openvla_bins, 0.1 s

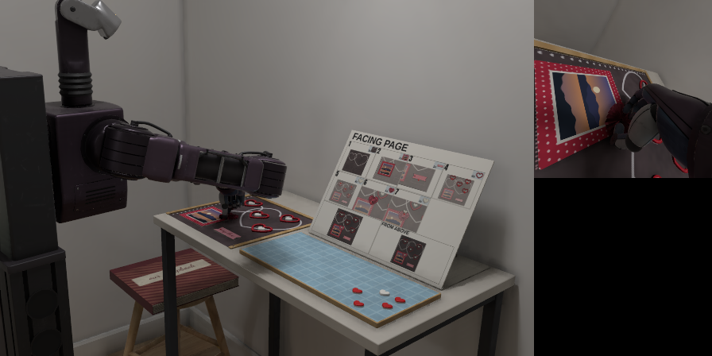R -112 109 1646, -1 96 28, 19 -28 94, 12, tips 14 22 90, 14 56 91, 5 37 62, -8 34 55, -18 33 50. Base. Camera 564, 1 -96 -27

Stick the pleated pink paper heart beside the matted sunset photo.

131 124 123 128 127 128 65 128 128 128 128 128 128 128 128 128 128 128 128 128 128 128 128 128 128
